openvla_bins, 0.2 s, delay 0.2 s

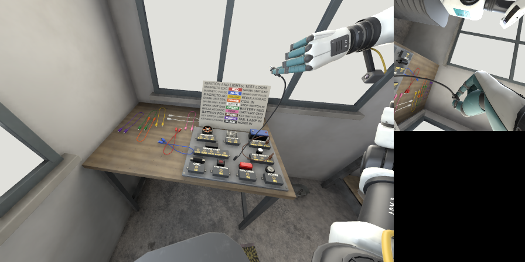R 239 -179 385, -60 -6 80, -73 46 -51, 1, tips 15 36 124, 16 58 126, 7 45 62, -10 43 56, -22 42 51. Base. Camera 594, 2 -74 -68

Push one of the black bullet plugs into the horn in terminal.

128 128 129 128 128 128 0 128 128 128 128 128 128 128 128 128 128 128 128 128 128 128 118 124 114
